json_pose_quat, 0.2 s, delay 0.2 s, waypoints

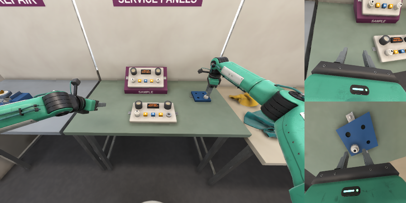R 779 -397 66, 0 -1 -100, 96 -27 1, 45. L 586 290 127, 73 -21 -65, -27 -96 0, 50. Base. Head 0 40. Camera 141 1 518, 76 0 -64, 0 -100 0
{"right": {"position": [0.779, -0.397, 0.066], "rotation": [0.004, 0.796, 0.605, -0.001], "gripper": 0.045}, "left": {"position": [0.586, 0.290, 0.127], "rotation": [0.059, 0.899, -0.123, 0.417], "gripper": 0.050}, "base": [0.000, 0.000, 0.000], "head": [0.001, 0.697]}

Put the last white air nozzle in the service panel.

{"right": {"position": [0.777, -0.397, 0.030], "gripper": 0.044}, "left": {"position": [0.585, 0.290, 0.127], "rotation": [0.055, 0.902, -0.119, 0.412]}, "base": [0.000, -0.001, 0.000], "head": [-0.001, 0.697]}
